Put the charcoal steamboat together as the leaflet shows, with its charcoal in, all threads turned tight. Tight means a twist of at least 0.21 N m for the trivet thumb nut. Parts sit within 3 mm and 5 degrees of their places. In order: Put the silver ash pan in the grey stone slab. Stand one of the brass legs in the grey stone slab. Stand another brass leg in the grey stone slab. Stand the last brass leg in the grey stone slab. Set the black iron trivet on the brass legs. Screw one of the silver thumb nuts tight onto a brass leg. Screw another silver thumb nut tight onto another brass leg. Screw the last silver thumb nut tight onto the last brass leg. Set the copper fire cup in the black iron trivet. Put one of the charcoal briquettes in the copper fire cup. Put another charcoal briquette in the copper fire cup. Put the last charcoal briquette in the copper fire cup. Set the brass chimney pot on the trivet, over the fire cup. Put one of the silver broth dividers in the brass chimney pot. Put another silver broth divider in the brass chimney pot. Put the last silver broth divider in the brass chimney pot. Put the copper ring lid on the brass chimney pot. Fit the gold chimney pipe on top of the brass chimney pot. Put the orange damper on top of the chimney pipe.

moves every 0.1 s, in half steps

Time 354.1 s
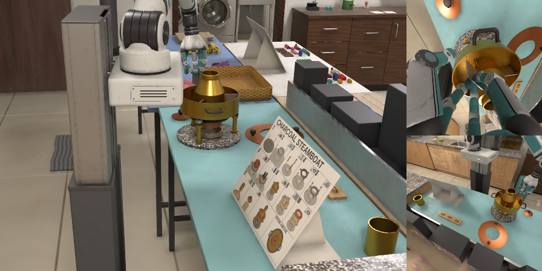C523 R495647761512598483560479423047t500432647i508498646m508511649r492510649l493498645e474533684

hold
hold
R499498498499500498500
R501502497498498496500
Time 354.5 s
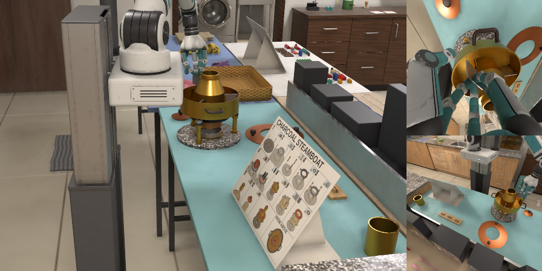C523 R495647761513598482560478423047t500432647i508498646m508511649r492510649l493498645e473533685

R501506497
R499506498
R499506498502500499500
R498508496
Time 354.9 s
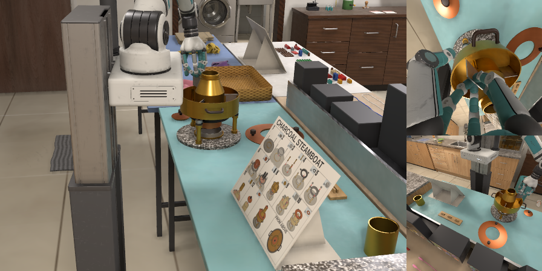C523 R495649761515597483561477424047t500432647i508498646m508511649r492510649l493498645e473534685

R500508496
R499508498
R499508498
R499508498
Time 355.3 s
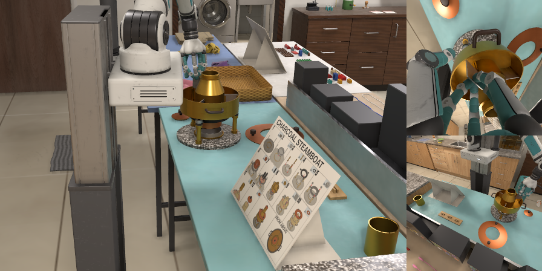C523 R495651761515597483561477424047t500432647i508498646m508511649r492510649l493498645e473536686

R501508497
R501508497
R498506496
R498506496
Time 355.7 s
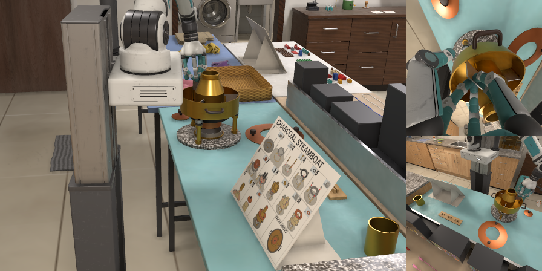C523 R495653761515597483561477424047t500432647i508498646m508511649r492510649l493498645e473537686

R499506498
Ri495501498
Ri493502496
hold
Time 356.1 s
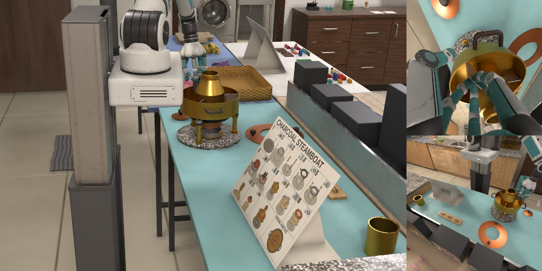C523 R495654761515597483561477424047t500432647i508497646m508511649r492510649l493497645e473537687

Ri492503495
Ri491503495
hold
hold
